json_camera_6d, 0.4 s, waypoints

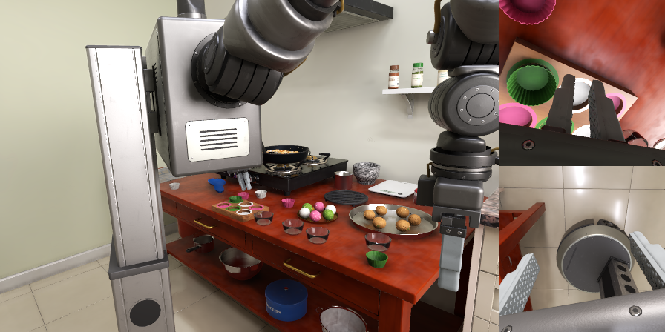R 273 128 423, 5 97 22, -56 21 -80, 92. L -13 90 1322, 28 96 9, 84 -20 -50, 16. Base. Camera 451, -4 -98 -21
{"right": {"position": [0.273, 0.128, 0.423], "rotation": [0.826, 0.088, -0.557, -0.562, 0.210, -0.800], "gripper": 0.092}, "left": {"position": [-0.013, 0.090, 1.322], "rotation": [0.464, -0.215, 0.860, 0.841, -0.198, -0.503], "gripper": 0.016}, "base": [0.000, 0.000, 0.000]}

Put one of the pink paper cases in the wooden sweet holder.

{"right": {"position": [0.273, 0.128, 0.424], "rotation": [0.826, 0.089, -0.557, -0.562, 0.209, -0.800], "gripper": 0.092}, "left": {"position": [0.120, 0.101, 1.302], "rotation": [0.202, -0.223, 0.954, 0.906, -0.327, -0.268], "gripper": 0.016}, "base": [0.000, 0.000, 0.000]}
